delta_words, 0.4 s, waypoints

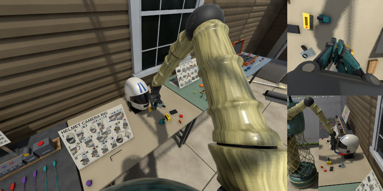R 89 703 677, 1 100 1, -97 1 -23, 6. Base. Head -15 40. Camera 1685, 0 64 77, 100 0 0

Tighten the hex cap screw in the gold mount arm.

R right 1 away 1 ccw 1 open 10 B500500500
